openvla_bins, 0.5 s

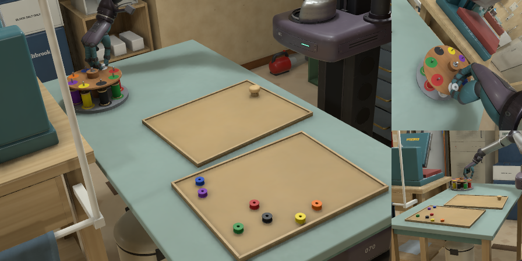R -308 -219 1664, 10 86 51, -66 44 -61, 15, tips 15 32 124, 24 62 125, 7 63 125, -10 43 56, -22 42 51. Base. Camera 1501, -10 -86 -51

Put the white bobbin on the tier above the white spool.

128 126 126 128 128 128 57 128 118 130 129 135 129 128 134 129 128 128 128 128 128 128 128 128 128
